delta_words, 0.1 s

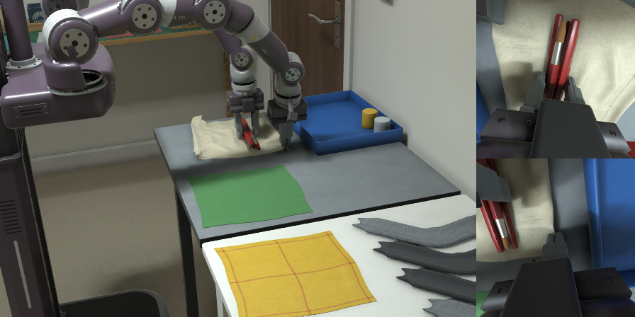R 93 746 1654, -6 98 20, 97 0 26, 2. L -9 750 1720, 2 100 -2, -98 1 -20, 35. Base. Camera 766, -2 43 90, 100 5 0

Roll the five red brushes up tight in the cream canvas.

R right 0 close 1 L right 0 close 7 B500500500
